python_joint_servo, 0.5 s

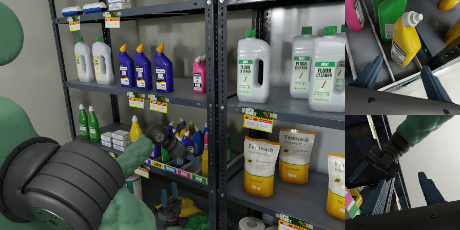R joints 24 18 -49 74 30 101 37, 701 -102 -1, 0 0 100, -97 26 0, 55. L joints 35 1 -36 102 27 -79 -1, 814 -175 99, 50 -56 -66, -74 -67 0, 69. Torso joints 693. Base. Camera -236 -583 642, 86 41 -29, 41 -91 -6
right.servo_j([0.414, 0.319, -0.854, 1.300, 0.519, 1.765, 0.647])
right.gripper.move(0.055)
left.servo_j([0.607, 0.022, -0.621, 1.778, 0.468, -1.376, -0.023])
left.gripper.move(0.069)
torso.move(0.693)
base.move(0.000, 0.000, 0.000)

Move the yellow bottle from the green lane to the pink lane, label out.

left.servo_j([0.643, -0.045, -0.630, 1.630, 0.449, -1.218, -0.057])
